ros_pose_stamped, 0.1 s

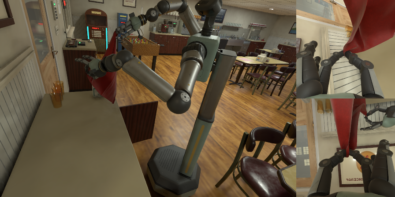R 529 295 1446, 64 61 -46, -68 73 1, 0, tips 0 -5 145, 23 89 140, 0 9 147, -23 78 145. L 562 522 1250, 87 -21 -45, -48 -10 -87, 0, tips 0 7 145, 23 -78 145, 0 -7 149, -23 -77 145. Camera -28 1111 1562, 31 -81 -49, -90 -41 11
right_pose: {position: {x: 0.5294, y: 0.2949, z: 1.4457}, orientation: {x: -0.312, y: 0.796, z: 0.193, w: 0.481}}
right_gripper: {position: 0.0000}
right_thumb: {thumb_x: 0.0000, thumb_y: -0.0047, thumb_z: 0.1453}
right_index: {index_x: 0.0230, index_y: 0.0887, index_z: 0.1402}
right_middle: {middle_x: 0.0000, middle_y: 0.0091, middle_z: 0.1474}
right_ring: {ring_x: -0.0230, ring_y: 0.0778, ring_z: 0.1450}
left_pose: {position: {x: 0.5624, y: 0.5224, z: 1.2501}, orientation: {x: -0.593, y: 0.610, z: -0.444, w: 0.280}}
left_gripper: {position: 0.0000}
left_thumb: {thumb_x: 0.0000, thumb_y: 0.0068, thumb_z: 0.1446}
left_index: {index_x: 0.0230, index_y: -0.0776, index_z: 0.1449}
left_middle: {middle_x: 0.0000, middle_y: -0.0072, middle_z: 0.1485}
left_ring: {ring_x: -0.0230, ring_y: -0.0773, ring_z: 0.1451}

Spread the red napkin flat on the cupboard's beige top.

right_pose: {position: {x: 0.5248, y: 0.2998, z: 1.4411}, orientation: {x: -0.326, y: 0.790, z: 0.203, w: 0.477}}
right_gripper: {position: 0.0004}
right_thumb: {thumb_x: 0.0000, thumb_y: 0.0242, thumb_z: 0.1263}
right_index: {index_x: 0.0230, index_y: 0.0891, index_z: 0.1402}
right_middle: {middle_x: 0.0000, middle_y: -0.0335, middle_z: 0.1159}
right_ring: {ring_x: -0.0230, ring_y: 0.0784, ring_z: 0.1452}
left_pose: {position: {x: 0.5729, y: 0.5338, z: 1.2661}, orientation: {x: -0.563, y: 0.657, z: -0.391, w: 0.315}}
left_thumb: {thumb_x: 0.0000, thumb_y: -0.0213, thumb_z: 0.1264}
left_index: {index_x: 0.0230, index_y: -0.0777, index_z: 0.1449}
left_middle: {middle_x: 0.0000, middle_y: 0.0380, middle_z: 0.1135}
left_ring: {ring_x: -0.0230, ring_y: -0.0781, ring_z: 0.1453}
